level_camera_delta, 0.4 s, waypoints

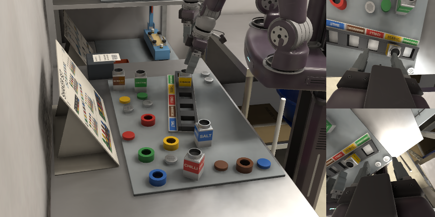R 124 611 1633, 1 100 0, 32 0 95, 66. L 115 649 1428, -28 96 -1, -3 0 100, 66. Base. Camera 796, 1 51 86, 100 -2 0

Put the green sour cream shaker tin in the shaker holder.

R409526432500478500500 L514506380501491459500 B499501500
